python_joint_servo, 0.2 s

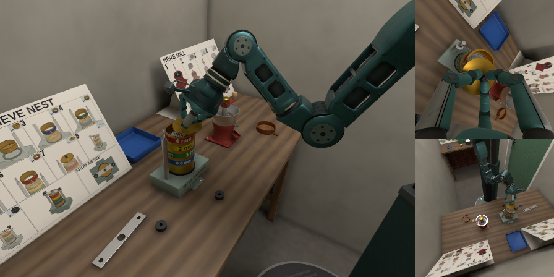R joints -59 18 117 22 -104 91, 330 402 225, 53 28 -80, 75 -58 30, 10, tips 0 -14 152, 9 5 150, -13 8 152. Torso joints 731. Base. Camera -283 537 577, 79 -26 -55, -28 -96 3
arm.servo_j([-1.026, 0.309, 2.044, 0.390, -1.813, 1.595])
arm.gripper.move(0.010)
arm.move_thumb(0.000, -0.014, 0.152)
arm.move_index(0.009, 0.005, 0.150)
arm.move_middle(-0.013, 0.008, 0.152)
torso.move(0.731)
base.move(0.000, 0.000, 0.000)

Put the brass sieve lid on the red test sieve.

arm.servo_j([-1.010, 0.356, 1.952, 0.396, -1.781, 1.569])
arm.gripper.move(0.000)
arm.move_thumb(0.000, -0.006, 0.148)
arm.move_index(0.006, 0.002, 0.148)
arm.move_middle(-0.006, -0.001, 0.147)
